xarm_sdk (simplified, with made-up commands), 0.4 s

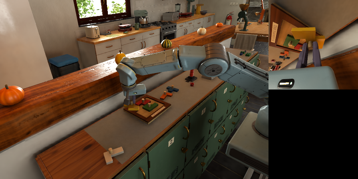R 600 408 93, 17 -12 -98, 61 79 1, 14. Camera 55 873 541, 65 -60 -47, -70 -71 -6
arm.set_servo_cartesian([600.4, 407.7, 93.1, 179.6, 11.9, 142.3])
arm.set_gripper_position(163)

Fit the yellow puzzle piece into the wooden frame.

arm.set_servo_cartesian([591.5, 362.3, 87.6, 179.8, 11.6, 110.8])
arm.set_gripper_position(119)
